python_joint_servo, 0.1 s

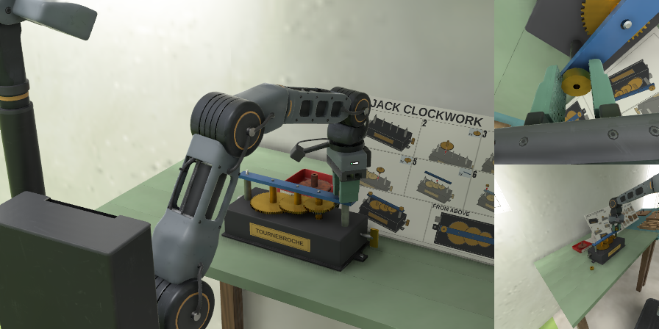R joints 14 23 84 0 73 -146, 534 -115 146, 0 0 -100, 73 68 0, 27. Torso joints 378. Base. Camera -885 -709 893, 79 46 -41, 49 -87 -3
arm.servo_j([0.238, 0.396, 1.469, -0.001, 1.272, -2.556])
arm.gripper.move(0.027)
torso.move(0.378)
base.move(0.000, 0.000, 0.000)

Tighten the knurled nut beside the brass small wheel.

arm.servo_j([0.239, 0.393, 1.474, 0.003, 1.265, -2.079])
arm.gripper.move(0.000)
